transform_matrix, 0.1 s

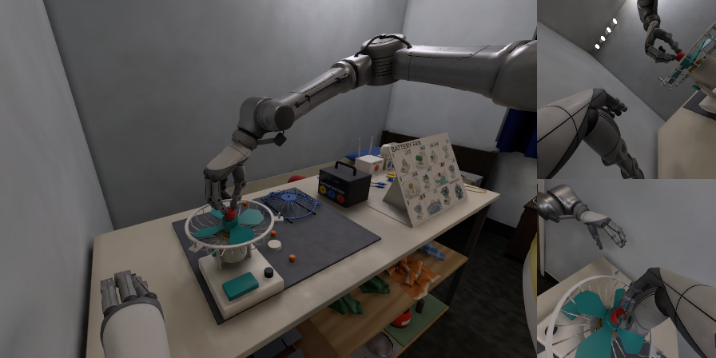R 624 -13 216, 1 -1 -100, 22 98 -1, 11, tips 16 36 134, 26 65 135, 7 62 134, -11 44 72. L 542 257 157, 81 -3 -59, -56 28 -78, 104, tips 9 10 133, 25 -112 135, 7 -113 135, -11 -113 131. Base. Camera 210 315 507, 60 -70 -39, -76 -65 -1
right matrix: -0.976 0.217 0.012 0.624 0.217 0.976 -0.009 -0.013 -0.014 -0.006 -1.000 0.216; gripper: 0.011; thumb: 0.016 0.036 0.134; index: 0.026 0.065 0.135; middle: 0.007 0.062 0.134; ring: -0.011 0.044 0.072
left matrix: -0.188 -0.558 0.809 0.542 -0.958 0.285 -0.027 0.257 -0.215 -0.780 -0.588 0.157; gripper: 0.104; thumb: 0.009 0.010 0.133; index: 0.025 -0.112 0.135; middle: 0.007 -0.113 0.135; ring: -0.011 -0.113 0.131
base: 0.000 0.000 0.000

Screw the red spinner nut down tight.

right matrix: -0.870 0.493 -0.002 0.623 0.493 0.870 -0.007 -0.017 -0.001 -0.007 -1.000 0.203; gripper: 0.015; thumb: 0.017 0.036 0.134; index: 0.026 0.065 0.136; middle: 0.007 0.069 0.139; ring: -0.011 0.044 0.071
left matrix: -0.188 -0.559 0.807 0.544 -0.958 0.286 -0.025 0.257 -0.217 -0.778 -0.590 0.157
